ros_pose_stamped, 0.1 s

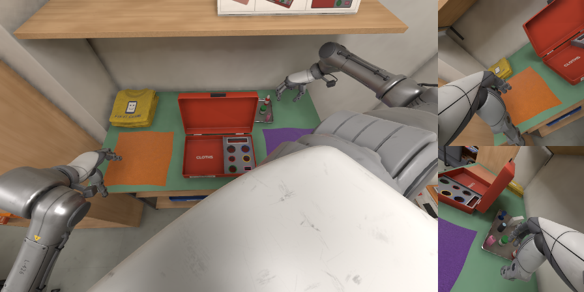R 356 -682 131, 0 1 -100, 81 59 1, 55, tips 13 16 134, 25 88 135, 6 87 135, -11 44 70. L 478 98 190, 0 0 -100, -81 59 0, 104, tips 9 10 133, 25 -112 135, 6 -113 135, -11 -113 131. Base. Head -40 60. Camera 105 -46 711, 39 -32 -86, -64 -77 0
right_pose: {position: {x: 0.3564, y: -0.6821, z: 0.1314}, orientation: {x: -0.453, y: -0.892, z: -0.005, w: 0.001}}
right_gripper: {position: 0.0551}
right_thumb: {thumb_x: 0.0130, thumb_y: 0.0163, thumb_z: 0.1338}
right_index: {index_x: 0.0255, index_y: 0.0883, index_z: 0.1353}
right_middle: {middle_x: 0.0063, middle_y: 0.0869, middle_z: 0.1351}
right_ring: {ring_x: -0.0107, ring_y: 0.0437, ring_z: 0.0705}
left_pose: {position: {x: 0.4784, y: 0.0976, z: 0.1904}, orientation: {x: 0.454, y: -0.891, z: 0.000, w: 0.002}}
left_gripper: {position: 0.1037}
left_thumb: {thumb_x: 0.0088, thumb_y: 0.0099, thumb_z: 0.1331}
left_index: {index_x: 0.0249, index_y: -0.1125, index_z: 0.1348}
left_middle: {middle_x: 0.0065, middle_y: -0.1126, middle_z: 0.1353}
left_ring: {ring_x: -0.0114, ring_y: -0.1133, ring_z: 0.1313}
base: {forward: 0.0000, left: 0.0000, turn_left: 0.000}
head: {pan: -0.695, tilt: 1.040}

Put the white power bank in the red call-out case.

right_pose: {position: {x: 0.3707, y: -0.7071, z: 0.1370}, orientation: {x: -0.493, y: -0.870, z: 0.002, w: 0.001}}
right_gripper: {position: 0.0596}
right_thumb: {thumb_x: 0.0120, thumb_y: 0.0130, thumb_z: 0.1335}
right_index: {index_x: 0.0255, index_y: 0.0877, index_z: 0.1353}
right_middle: {middle_x: 0.0063, middle_y: 0.0890, middle_z: 0.1348}
right_ring: {ring_x: -0.0108, ring_y: 0.0435, ring_z: 0.0712}
left_pose: {position: {x: 0.4785, y: 0.0978, z: 0.1904}, orientation: {x: 0.454, y: -0.891, z: 0.000, w: 0.002}}
